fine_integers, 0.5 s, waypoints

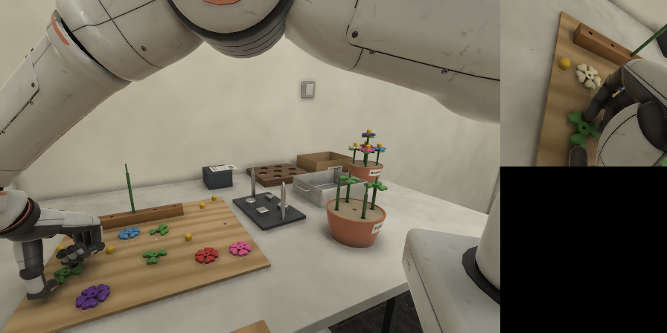R 813 77 9, 0 0 -100, 43 -90 0, 25, tips 23 34 155, 23 99 156, 9 62 105, -14 57 93, -30 55 85. Base. Camera 290 298 365, 37 -89 -27, -92 -38 -1
81306,7685,886,30613,6875,-57,2503,2330,3434,15505,2345,9917,15650,895,6217,10507,-1383,5665,9324,-3021,5532,8451,0,0,0

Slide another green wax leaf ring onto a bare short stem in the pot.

81260,7678,798,30611,6890,-41,1360,2430,4334,15405,2448,9411,15635,892,6135,10485,-1387,5630,9274,-3012,5509,8422,-17,8,0
